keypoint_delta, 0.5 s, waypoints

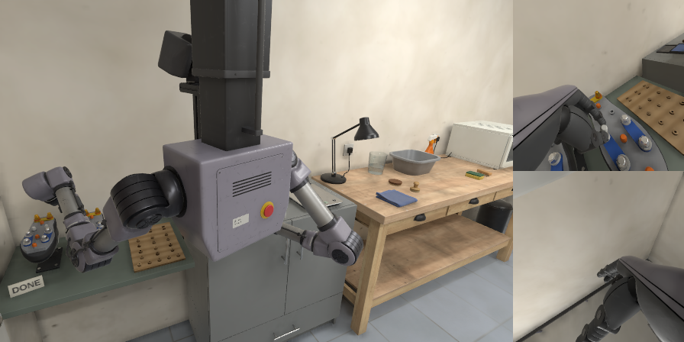R 95 428 1174, 53 -68 51, -85 -41 33, 96, tips 15 -12 123, 26 105 124, 5 106 125, -16 106 122, -40 102 103. L -666 581 1013, 25 96 9, 26 2 -96, 1, tips 15 -34 124, 21 -58 126, 5 -44 68, -11 -41 60, -27 -39 55. Base. Camera 813, 1 34 94, 100 -3 0

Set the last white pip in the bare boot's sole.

R500500500 L482548566563470510561474499t501493499i499507498m500500499r500499499l500501500 B500500500
